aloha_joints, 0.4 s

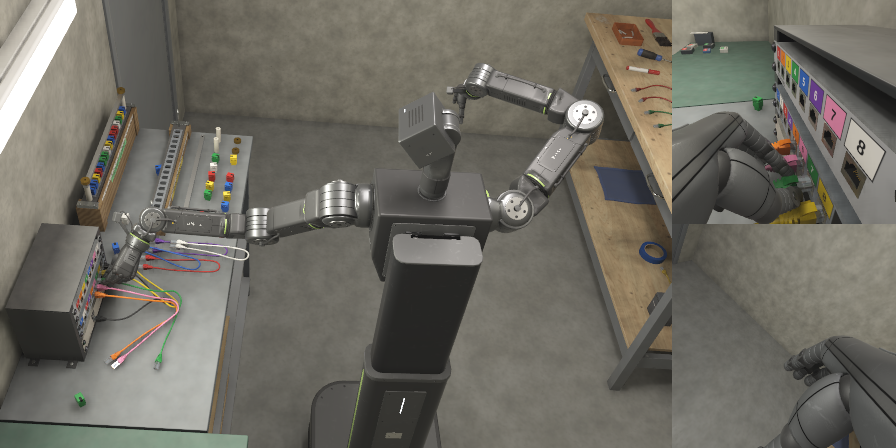R joints 126 44 -112 108 82 -69 65, 545 -160 354, 0 0 -100, 100 0 0, 81, tips 13 -10 103, 18 89 104, 3 90 105, -11 90 102, -24 88 86. L joints 30 33 91 71 -72 -64 106, 56 809 106, -8 66 -75, 100 7 -4, 1, tips 12 -30 104, 13 -50 106, 6 -37 53, -8 -36 47, -18 -35 43. Torso joints 812. Base. Camera -1159 343 1588, 70 -7 -71, -2 -100 8
[0.517, 0.572, 1.585, 1.242, -1.257, -1.116, 1.845, 0.01, 0.012, -0.030, 0.104, 0.013, -0.050, 0.106, 0.006, -0.037, 0.053, -0.008, -0.036, 0.047, -0.018, -0.035, 0.043, 2.207, 0.773, -1.962, 1.883, 1.436, -1.197, 1.138, 1.00, 0.013, -0.010, 0.103, 0.018, 0.089, 0.104, 0.003, 0.090, 0.105, -0.011, 0.090, 0.102, -0.024, 0.088, 0.086, 0.812, 0.000, 0.000, 0.000]

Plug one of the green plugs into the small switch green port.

[0.512, 0.620, 1.581, 1.155, -1.271, -1.112, 1.889, 0.00, 0.017, -0.049, 0.096, 0.017, -0.028, 0.096, 0.006, -0.038, 0.054, -0.008, -0.037, 0.047, -0.018, -0.035, 0.043, 2.207, 0.767, -1.961, 1.880, 1.437, -1.198, 1.140, 1.00, 0.013, -0.010, 0.103, 0.018, 0.089, 0.104, 0.003, 0.090, 0.105, -0.011, 0.090, 0.102, -0.024, 0.088, 0.086, 0.812, 0.000, 0.000, 0.000]
